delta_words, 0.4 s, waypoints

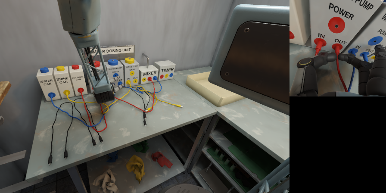R -237 486 778, -25 43 87, 85 -33 41, 2, tips 0 -15 157, 30 114 166, 0 10 160, -30 118 163. Camera 1332, 4 56 83, 100 -7 0

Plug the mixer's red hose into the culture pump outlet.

R left 2 away 5 cw 1 close 2t500513493i500497503m500479487r500491506
